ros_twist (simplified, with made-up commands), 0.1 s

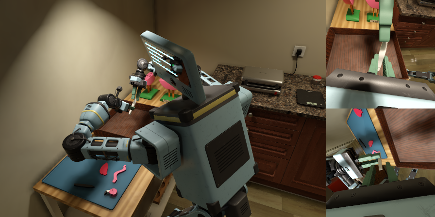R 527 21 292, -31 57 -76, 15 -76 -63, 30. L 511 66 250, 14 -76 -64, -98 -18 0, 14. Base. Camera -484 646 1010, 63 -53 -56, -66 -75 -3

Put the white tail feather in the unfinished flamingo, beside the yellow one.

right_twist: {linear: {x: -0.018, y: 0.033, z: -0.045}, angular: {x: 0.00, y: 0.00, z: 0.00}}
right_gripper: {position: 0.030}
left_twist: {linear: {x: 0.000, y: 0.000, z: 0.000}, angular: {x: 0.00, y: 0.00, z: 0.00}}
left_gripper: {position: 0.000}
cmd_vel: {linear: {x: 0.000, y: 0.000}, angular: {z: 0.00}}
